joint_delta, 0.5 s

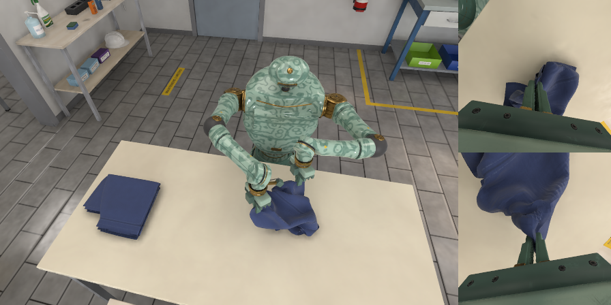R joints 123 13 -105 62 -104 102 -110, 649 -85 150, 8 3 -100, 81 59 8, 6. L joints 113 26 -83 105 138 -123 62, 498 82 150, 7 3 -100, 86 50 7, 4. Torso joints 192. Base. Camera 1198 -98 1106, -65 -11 -75, -13 99 -3

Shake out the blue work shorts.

R585565533632468499706498 L564553548484533419375497
